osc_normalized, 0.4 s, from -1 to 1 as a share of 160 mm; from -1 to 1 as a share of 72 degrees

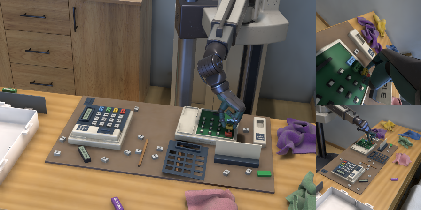R 622 -154 68, 22 -15 -96, 31 95 -8, 5, tips 14 28 122, 15 64 122, 7 32 70, -8 29 64, -17 31 57. Base. Camera 1940 -592 1025, -83 11 -54, 11 99 3

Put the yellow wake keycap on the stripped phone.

[0.000, 0.002, -0.050, 0.000, 0.000, 0.000, 1.00, 0.000, 0.000, 0.000, 0.000, 0.000, 0.000, 0.000, 0.000, 0.000, 0.000, 0.000, 0.000, 0.000, 0.000, 0.000, 0.000, 0.000, 0.000]
